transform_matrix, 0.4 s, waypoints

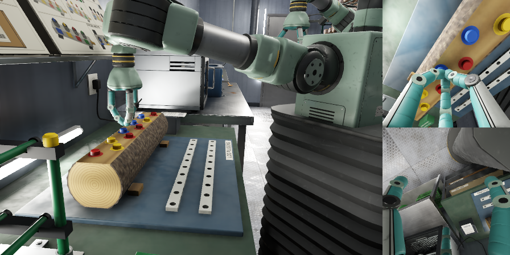R 363 -121 338, 0 0 -100, 0 100 0, 142, tips 0 -82 147, 71 41 147, -71 41 147. L 343 535 144, 0 0 -100, 53 -85 0, 0, tips 0 4 146, 5 -5 146, -6 -5 146. Base. Camera -405 731 331, 85 -46 -26, -47 -88 2
right matrix: -1.000 0.001 -0.004 0.363 0.001 1.000 -0.002 -0.121 0.004 -0.002 -1.000 0.338; gripper: 0.142; thumb: 0.000 -0.082 0.147; index: 0.071 0.041 0.147; middle: -0.071 0.041 0.147
left matrix: 0.845 0.534 -0.004 0.343 0.534 -0.845 0.000 0.535 -0.003 -0.002 -1.000 0.144; gripper: 0.000; thumb: 0.000 0.004 0.146; index: 0.005 -0.005 0.146; middle: -0.006 -0.005 0.146
base: 0.000 0.000 0.000

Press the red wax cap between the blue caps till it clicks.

right matrix: -1.000 0.001 -0.002 0.362 0.001 1.000 0.001 -0.124 0.002 0.001 -1.000 0.338
left matrix: 0.889 0.459 -0.005 0.356 0.459 -0.889 0.000 0.493 -0.005 -0.002 -1.000 0.138; gripper: 0.024; thumb: 0.000 -0.017 0.133; index: -0.020 0.011 0.126; middle: 0.019 0.011 0.126
base: 0.000 0.000 -0.001
